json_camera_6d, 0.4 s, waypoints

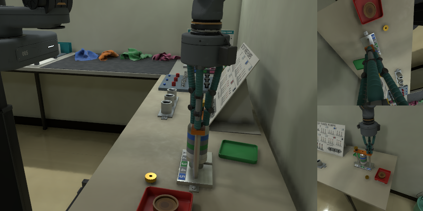R 96 35 630, -1 93 36, -98 5 -18, 18. Base. Camera 429, 1 -93 -36
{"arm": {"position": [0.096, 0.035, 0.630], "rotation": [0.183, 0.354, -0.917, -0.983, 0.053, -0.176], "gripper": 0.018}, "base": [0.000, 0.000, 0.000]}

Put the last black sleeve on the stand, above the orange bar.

{"arm": {"position": [0.096, 0.039, 0.632], "rotation": [0.173, 0.357, -0.918, -0.985, 0.051, -0.166], "gripper": 0.014}, "base": [0.000, -0.001, 0.000]}
